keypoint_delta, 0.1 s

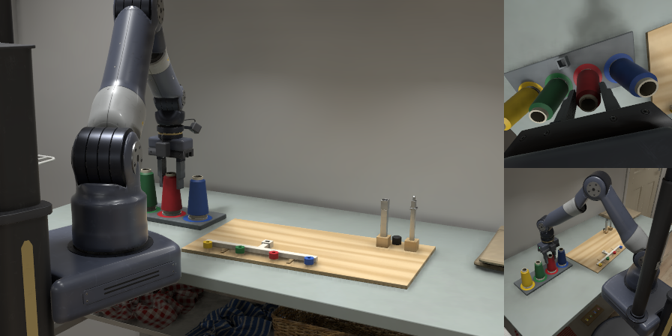R -208 447 1847, 0 100 -1, 87 -1 -49, 43. Camera 544, 0 21 98, 100 0 0

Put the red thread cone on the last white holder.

R500500500490500505509500495
